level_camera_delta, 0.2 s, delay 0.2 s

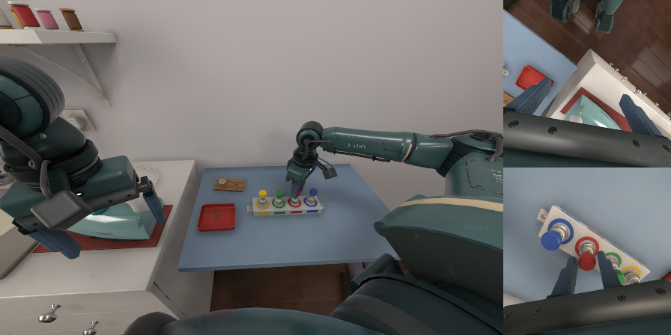R 155 410 404, 0 100 0, -64 0 -77, 32. L -215 248 154, 0 100 0, -88 0 -48, 110. Base. Camera 495, 0 61 80, 100 0 0

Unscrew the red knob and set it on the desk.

R500500500500543500500 B500500500
